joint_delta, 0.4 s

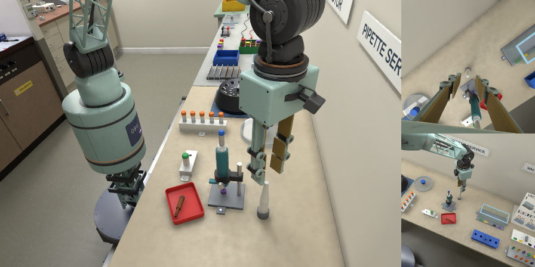R joints 33 36 92 0 52 -168, 712 -444 180, -1 0 -100, -71 -71 1, 48. Torso joints 143. Base. Camera 678 -889 622, -20 77 -61, 98 19 -8

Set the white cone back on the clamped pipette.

R500503508502485497500 B500500500
